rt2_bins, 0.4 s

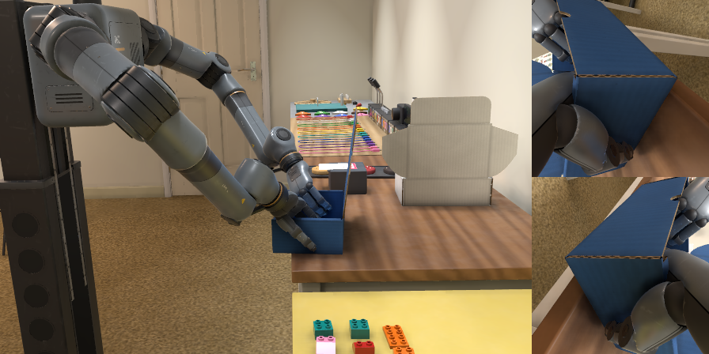R 524 -84 804, 62 -13 -78, 10 99 -8, 12, tips 17 33 123, 25 62 124, 6 60 124, -14 58 121. L 549 138 803, 63 2 -77, 5 100 7, 4, tips 14 -35 124, 24 -55 124, 6 -56 124, -13 -57 120. Base. Camera 511 -1220 1247, -7 97 -25, 100 6 -4

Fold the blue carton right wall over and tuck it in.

0 128 128 128 127 128 128 255 129 129 127 128 127 128 128 126 127 128 125 127 128 128 128 128 128 128 255 128 128 128 128 128 128 128 128 128 128 128 128 128 128 128
